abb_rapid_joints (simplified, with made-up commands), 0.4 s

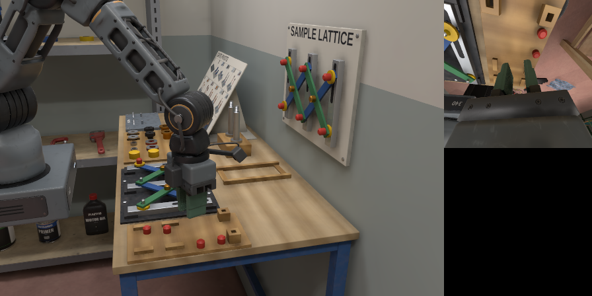R joints 36 33 104 0 44 -54, 427 -270 76, -1 0 -100, 31 -95 0, 24. Torso joints 476. Base. Camera 298 -921 440, 26 90 -34, 96 -28 0
MoveAbsJ [36.3,32.6,104.1,-0.1,43.6,-54.4], v10, fine, tool0;
g_MoveTo 24.0;
Set_torso [475.7];
Set_base [0.0,0.0,0.0];

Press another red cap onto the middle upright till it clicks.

MoveAbsJ [39.5,38.4,97.2,0.3,44.3,-56.9], v150, fine, tool0;
